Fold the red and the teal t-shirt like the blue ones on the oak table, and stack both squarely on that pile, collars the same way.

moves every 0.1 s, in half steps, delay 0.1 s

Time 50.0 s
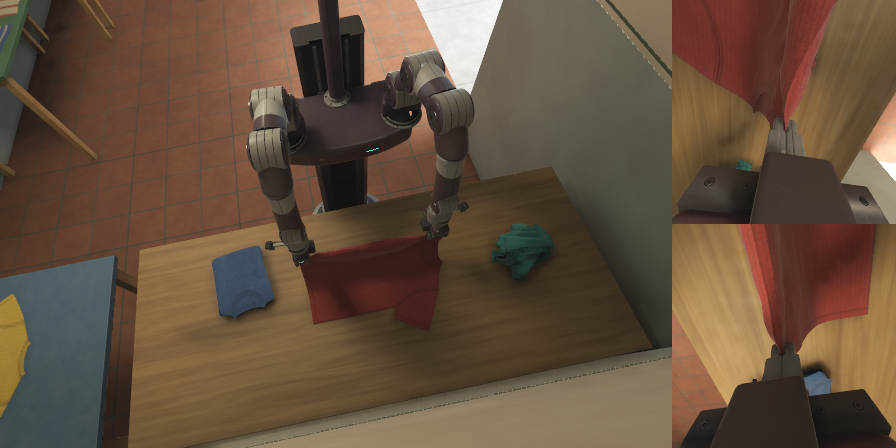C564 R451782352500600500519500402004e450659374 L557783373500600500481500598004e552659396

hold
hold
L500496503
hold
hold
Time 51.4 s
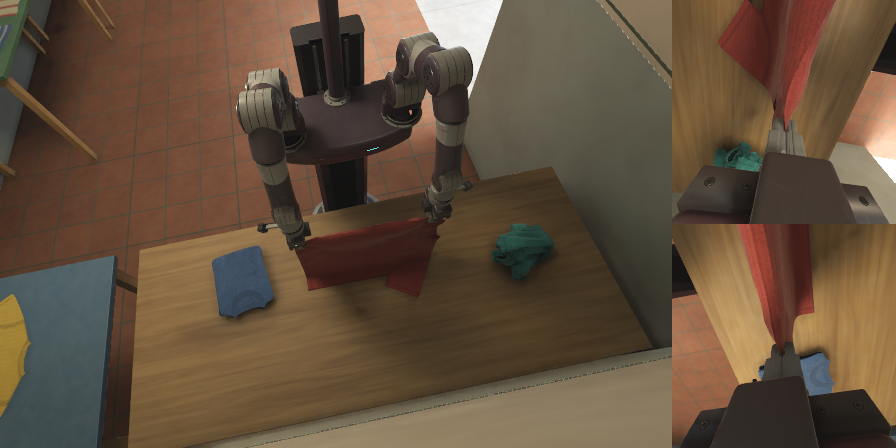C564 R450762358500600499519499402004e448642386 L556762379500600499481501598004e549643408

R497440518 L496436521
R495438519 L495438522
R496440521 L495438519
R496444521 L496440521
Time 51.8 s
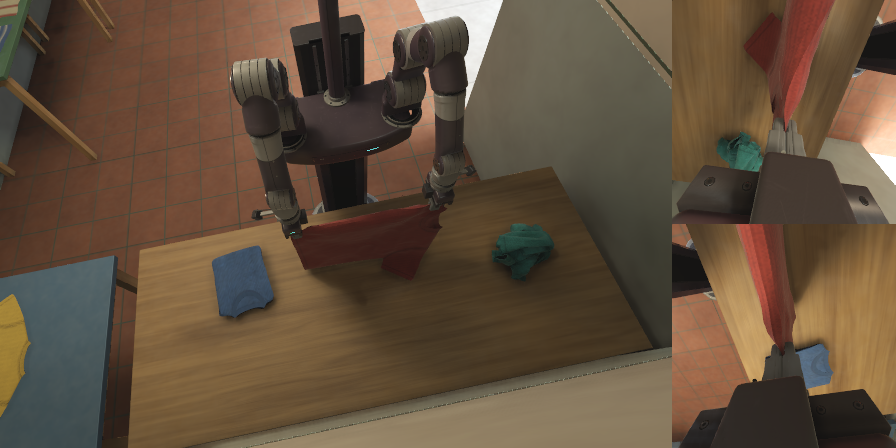C564 R449748362500600499519499402004e447633397 L556748383500600499481501598004e546633419

R494452525 L496450527
R492462532 L493462533
R493466536 L492468537
R493468536 L492468537
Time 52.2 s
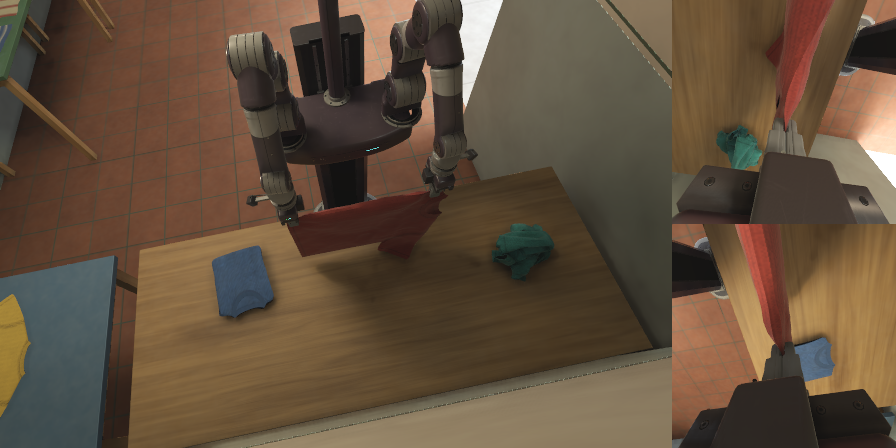C564 R448739368500600499519499402004e445626409 L555738389500600499481501598004e543627430

R492468537 L492466537
R492466537 L493466536
R493466536 L493468536
R492468535 L492468537
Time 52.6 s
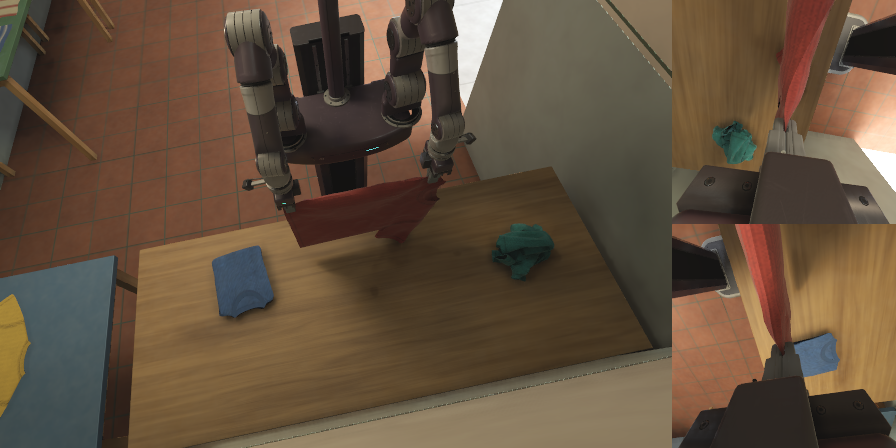C564 R447731376500600499519499402004e444622420 L553731397500600499481501598004e540623441

R492468535 L492468535
R493468536 L492468535
R493468536 L493468536
R492470532 L493470533
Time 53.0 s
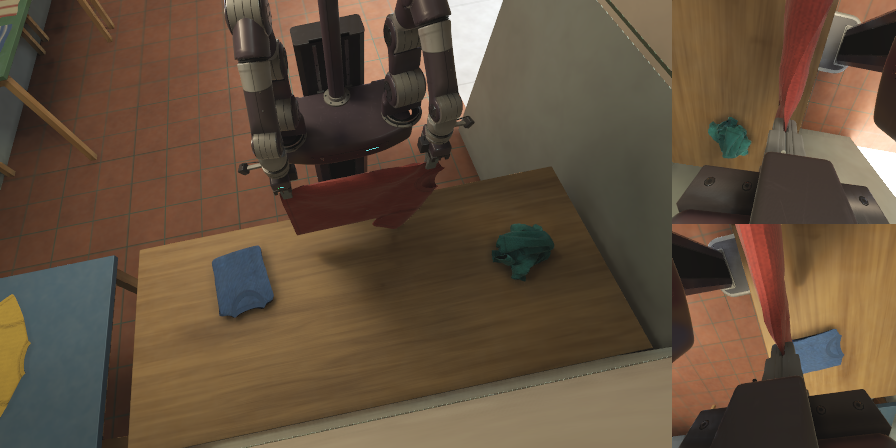C564 R446725383500600499519499402004e443620433 L552725404500600499481501598004e536621453

R495482519e499500524 L496482521e494486518
Re500496503 Le502488496
hold
R502500496
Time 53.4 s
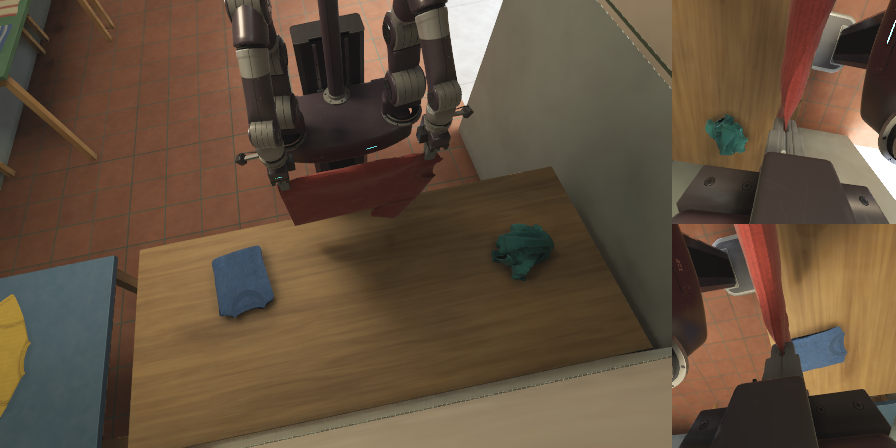C564 R444721388500600500519500402004e443619440 L551721409500600500481500598004e534619459

hold
L498498501
hold
hold
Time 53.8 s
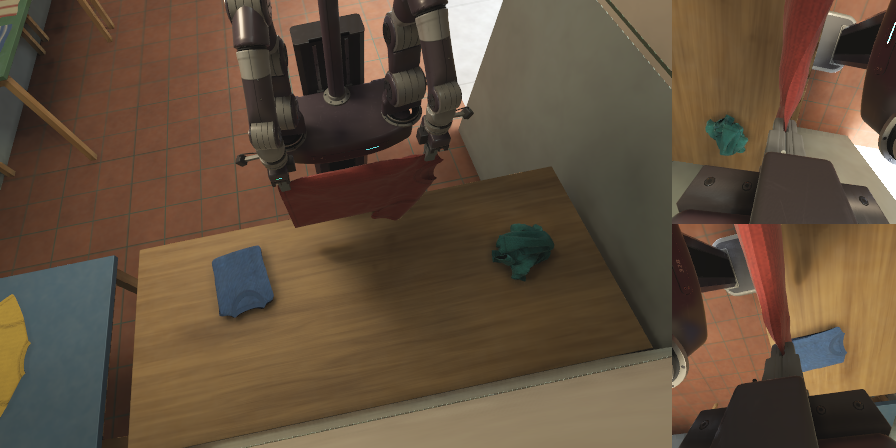C564 R445721387500600500519500402004e443619440 L551721408500600500481500598004e534619459

hold
hold
hold
hold
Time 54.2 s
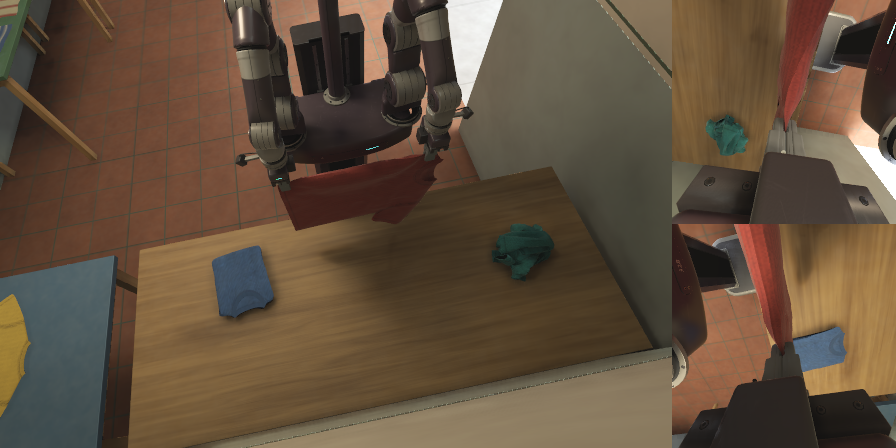C564 R445721387500600500519500402004e443619440 L551721408500600500481500598004e534619459

hold
hold
hold
hold
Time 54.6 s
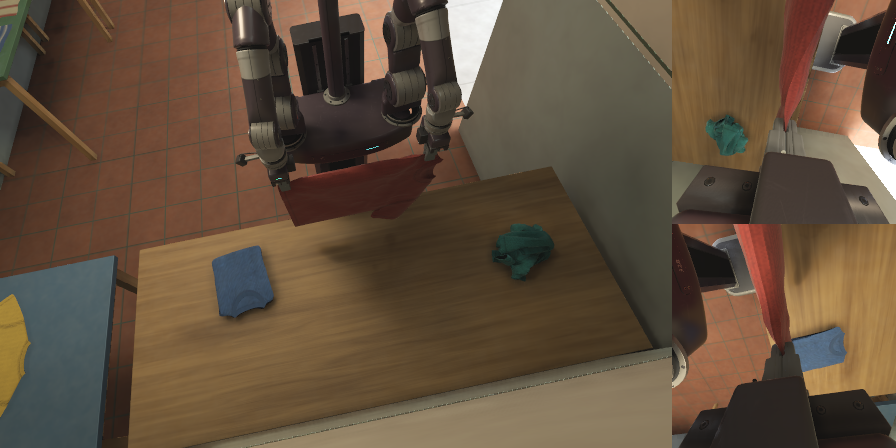C564 R445721387500600500519500402004e443619440 L551721408500600500481500598004e534619459

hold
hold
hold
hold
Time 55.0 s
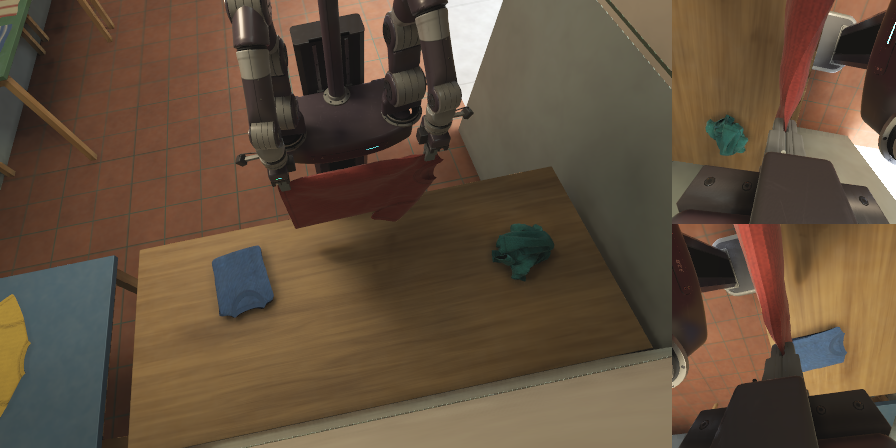C564 R445721387500600500519500402004e443619440 L551721408500600500481500598004e534619459

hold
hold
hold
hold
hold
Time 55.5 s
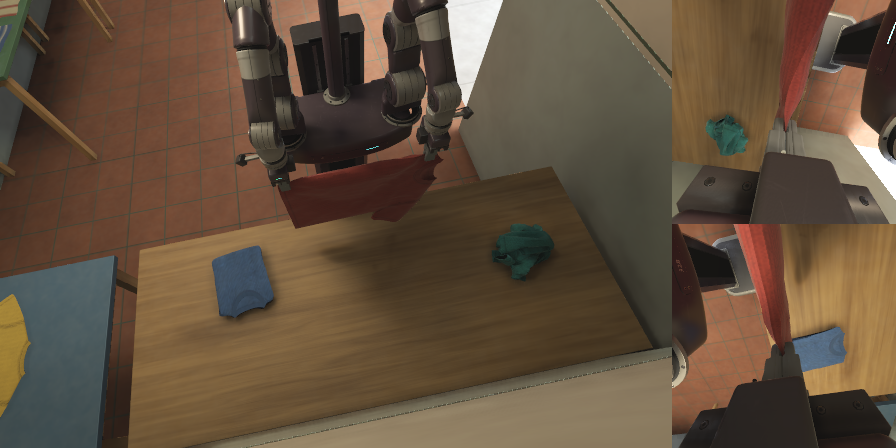C564 R445721387500600500519500402004e443619440 L551721408500600500481500598004e534619459

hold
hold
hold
R501514489 L502512490
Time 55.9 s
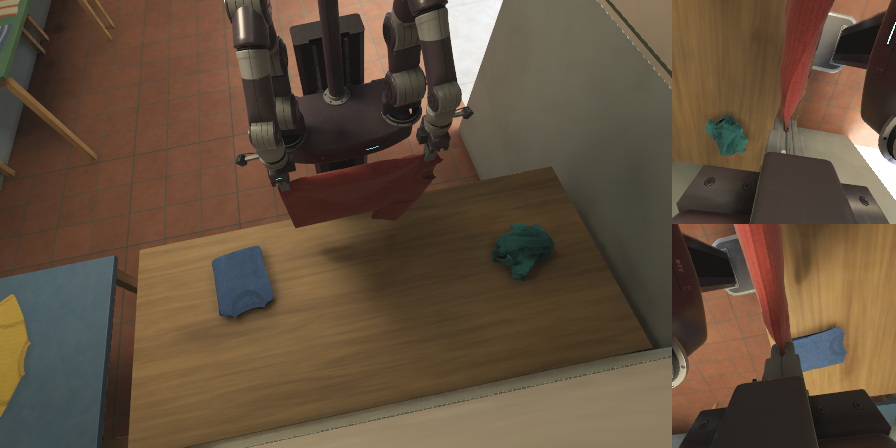C564 R445721387500600500519500402004e443619440 L551721408500600500481500598004e534619459

R504528479 L505528478
R506532472 L506534472
R506532469 L507532471
R506532472 L506532472
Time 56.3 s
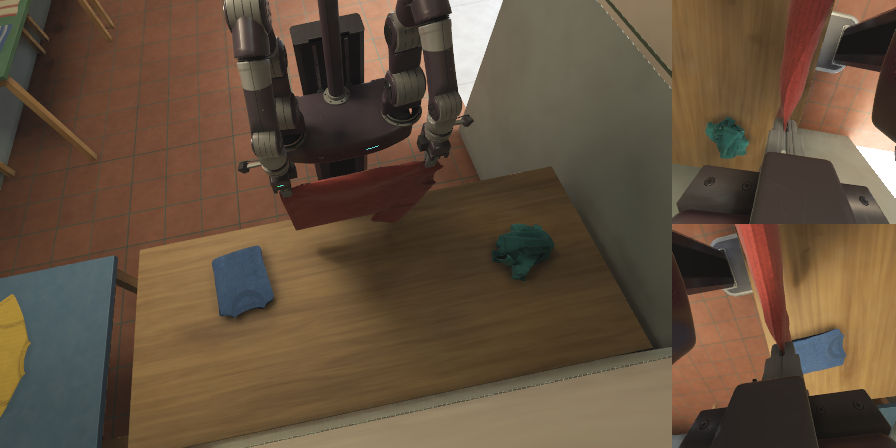C564 R445726384500600500519500402004e443619432 L551726404500600500481500598004e537619451

R504532476 L506532475
R506534472 L504534473
R508536468 L507534467
R507536464 L508536463
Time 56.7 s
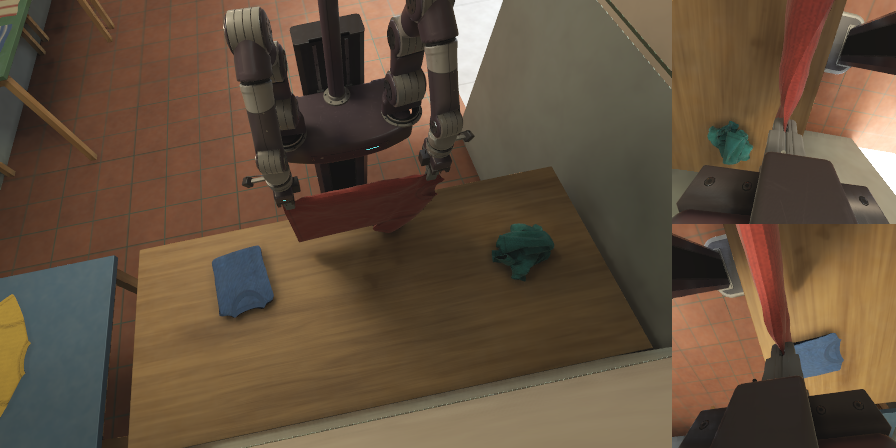C564 R447734377500600500519500402004e444622420 L553734398500600500481500598004e540622440

R507536464497500500500 L508536463
R507536464 L508536465497500500500
R508536465 L507536467
R507536467 L508536465
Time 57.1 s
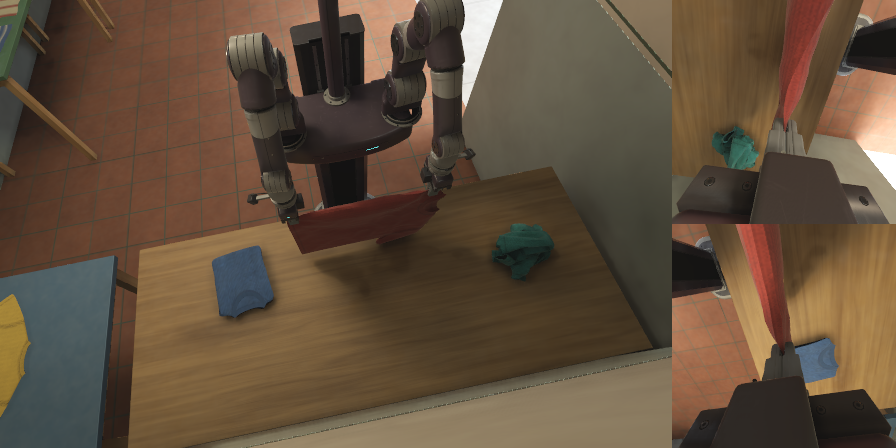C564 R448743369500600500519500402004e445627407 L554743389500600500481500598004e544627427

R507536467497500500500 L508536465
R507536467 L507536467
R507536467 L507536467497500500500
R508536465 L508534465496500498500
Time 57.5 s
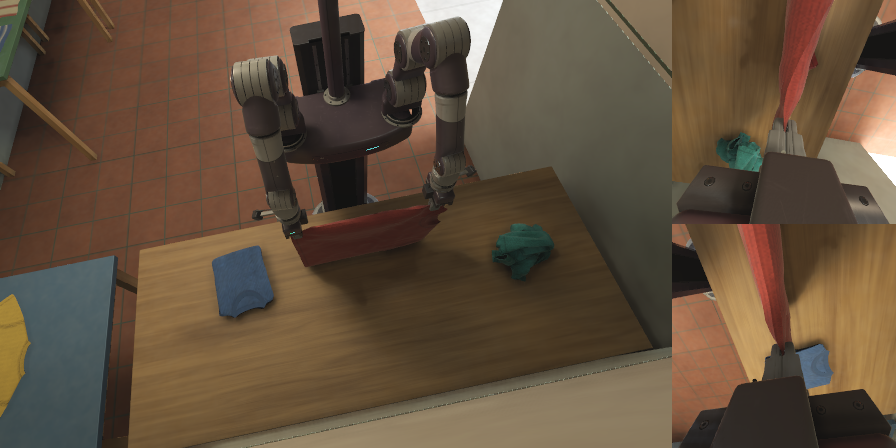C564 R450751361500600499519499402004e447634396 L556751381500600500481500598004e547633416

R508536465497500500500 L508534465
R507536467 L508536465
R507534467 L507536467
R507536464497500500500 L505536465
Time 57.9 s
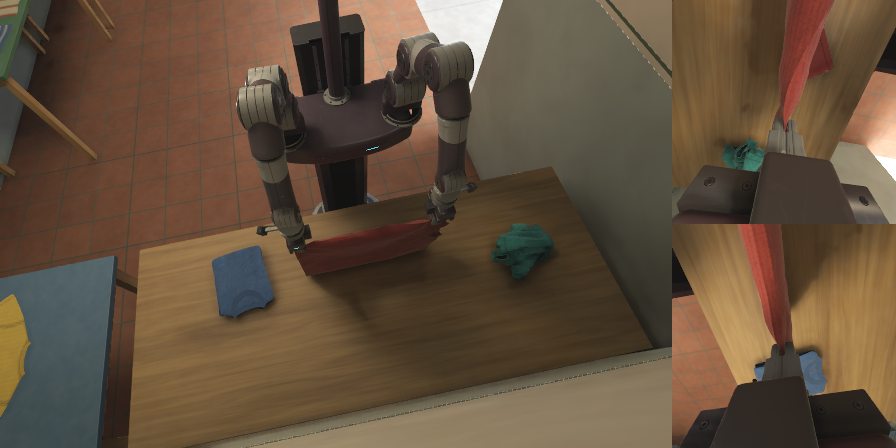C564 R451760353500600499519499402004e448641387 L558760373500600499481501598004e549641407

R507536464 L507536464497500500500
R507536467 L508536465
R507534467497500500500 L509534467
R508534465 L508534465497500500500
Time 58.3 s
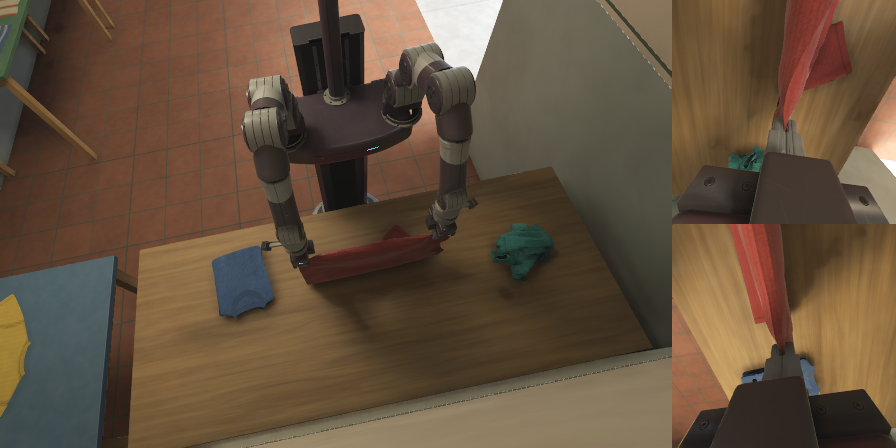C564 R453769344500600498519498402004e450650379 L559768365500600498481502598004e550649399

R508536465496500498500 L507536464496500498500
R507536464 L507536464496500498500
R507534464 L508536465
R508534465496500501500 L508536465496500501500
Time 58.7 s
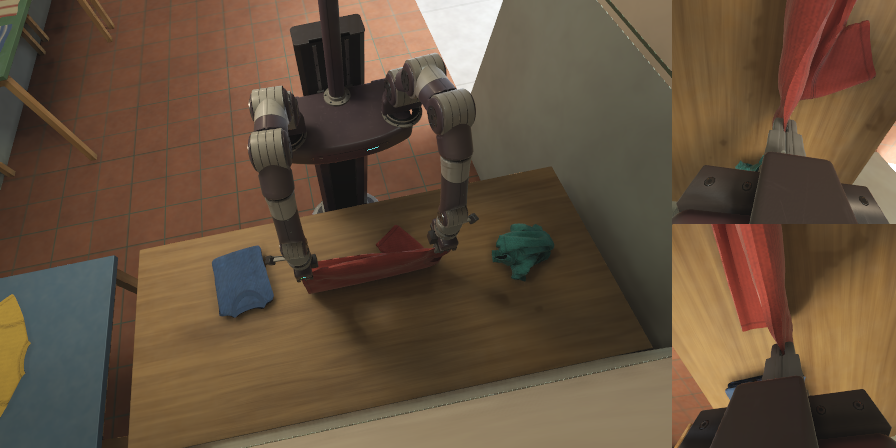C564 R455776337501600497519496402004e451659372 L560776357501600497481503598004e552659393

R508536465494500499500 L508536463494500499500
R508534465 L508536463
R507534464496500498500 L507536464496500498500
R507536464 L507536464
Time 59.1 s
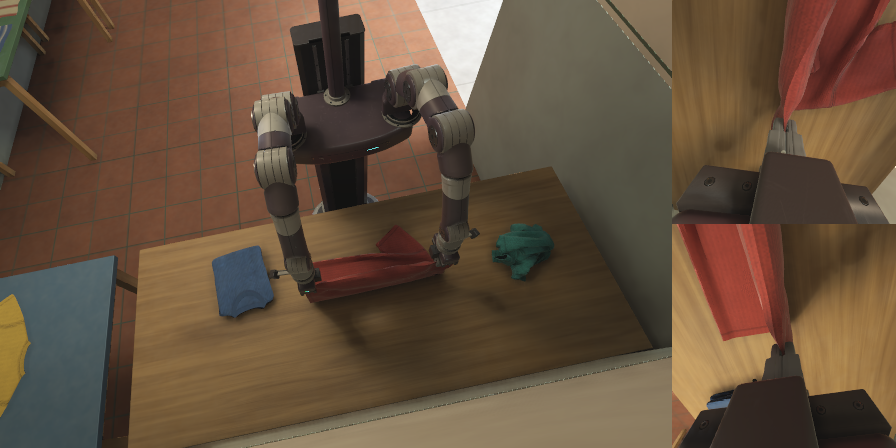C564 R456785327501600495519494402004e452669367 L562786348501600495481505598004e553669388

R507536464496500501500 L507536464494500499500
R508534463494500499500 L508536465
R508534465 L510536464
R508534465 L507536464496500498500
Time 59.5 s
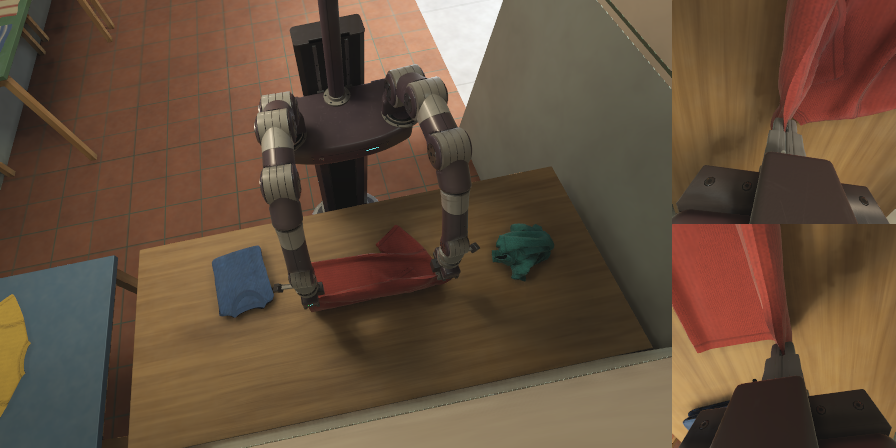C564 R458794318502600492519492402004e453680363 L564795339501600492481508598004e554680384

R508536465496500498500 L507536464
R508534465494500499500 L507536467494500499500
R508534468494500499500 L507534467
R508534468494500499500e502530496 L508532468494500499500e502556490
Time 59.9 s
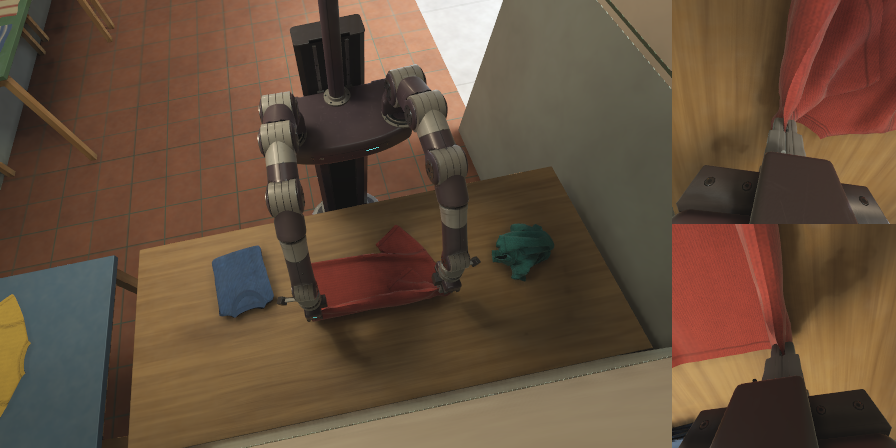C564 R459801311502600491519491402004e453692361 L565802332502600491481509598004e554692381

R508534468 L508534468
R508536468497500500500 L506534469496500498500
R506530469494500499500e499574511 L506528469
R502518483e497550512 L502518483
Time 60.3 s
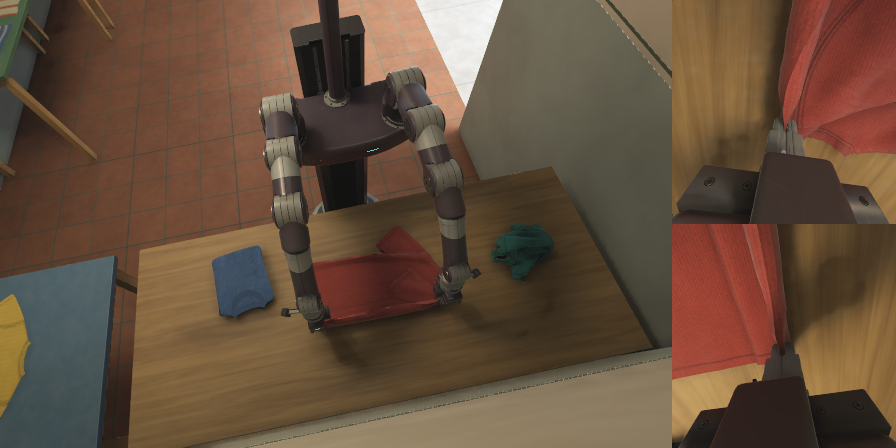C564 R461810303502599488519488403004e454704359 L567811323502599488481512597004e554706380

Re498518507 L500504497497500500500
hold
hold
hold
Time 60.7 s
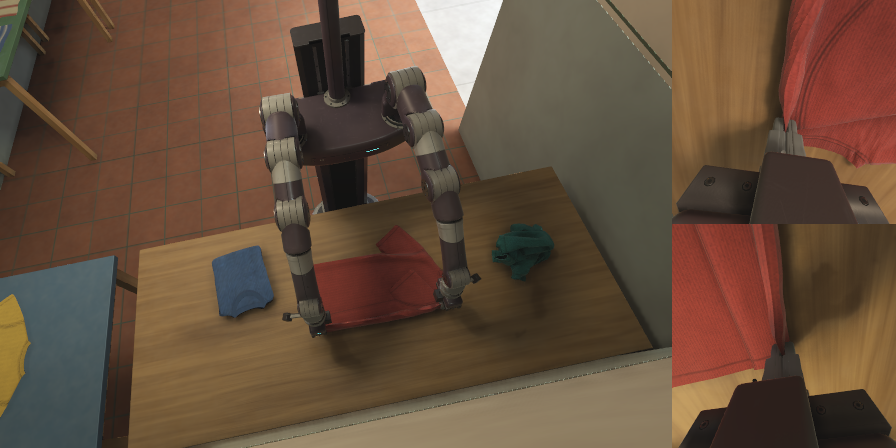C564 R462813300502599486519486403004e454710360 L568814321503599487481513597004e554711380

hold
hold
R500498500499500498500 L498498501497500500500
R502498490493500498500 L501498492493500498500
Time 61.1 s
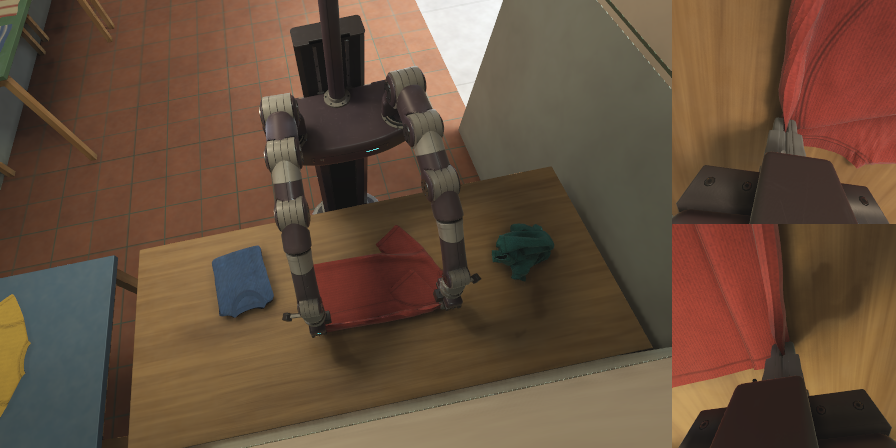C564 R462813300503599486519486403004e454710360 L568814321503599487481514597004e554711380

R505498481490500498500 L504498479489500499500
R506500475488500497500 L506498475488500497500
R506500475488500497500 L507500477488500497500
R503498488492500499500 L503498485
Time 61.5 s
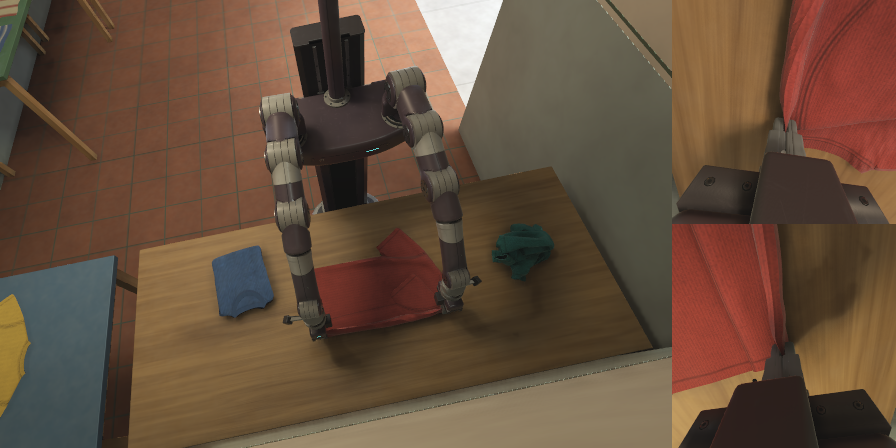C564 R463813295504598479519479404004e454712360 L569814316504598479481521596004e554713381

hold
hold
hold
hold
R498498501
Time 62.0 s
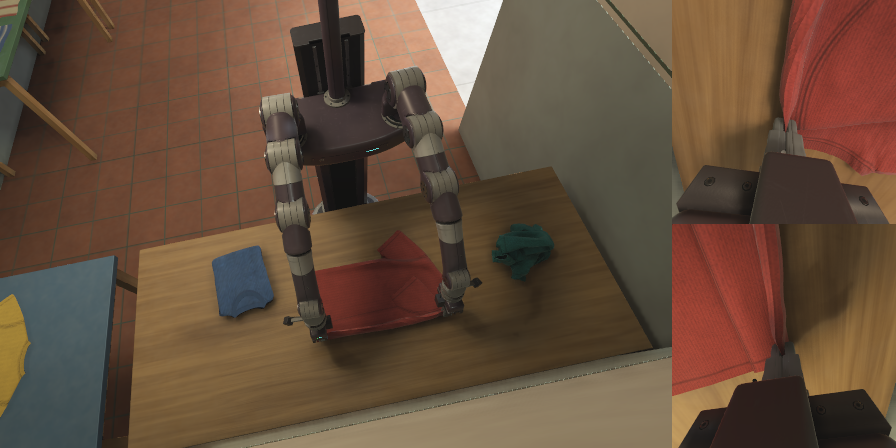C564 R463813294504597477519476405004e454712361 L569814314504597477481523595004e554714381

hold
R500498503
R500498503499500498536 L500498503499500498536
hold
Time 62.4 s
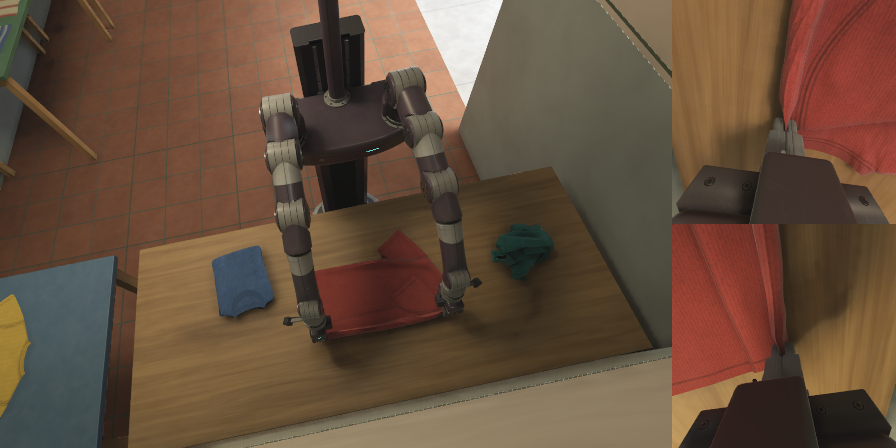C564 R463813294504597477519477405004e454713361 L569814314504597477481523596004e554714381

R500496503500500500500 L498496504
R500486503 L498488504
R500474503 L500474503
R500468503 L501466502
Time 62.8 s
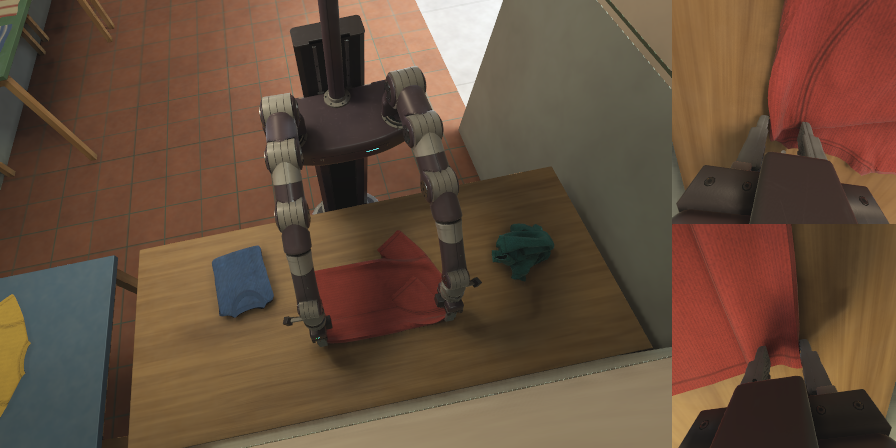C564 R463813294505597477519476405040e454712360 L569814314505597477482524595040e554713381

R498466501 L500464503
R500464500 L498464501
R501464502500500500503 L498466501501500502503
R497462518503500500500 L499462518
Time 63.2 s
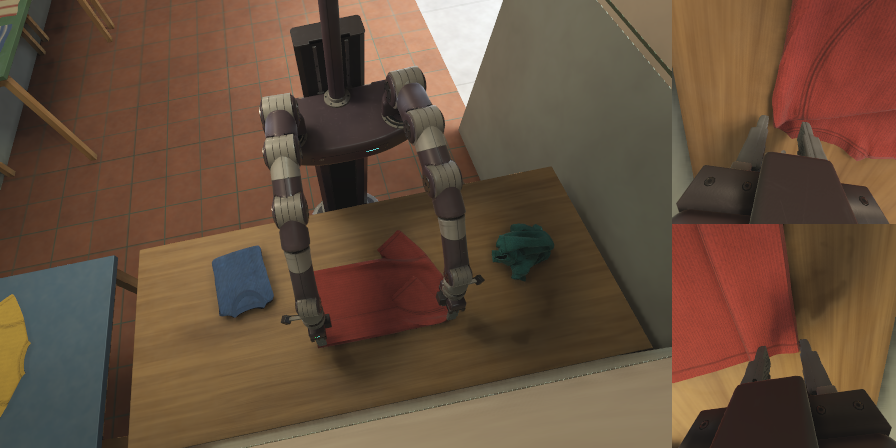C564 R463806293505597477519476405040e454704360 L569807314505597477482524595040e554705380

R489458544507500502500 L499456547506500501500
R486452562508500504500 L496450565510500502500
R485452568510500502504 L495450571510500502504
R485454568511500501500 L497450569510500502500
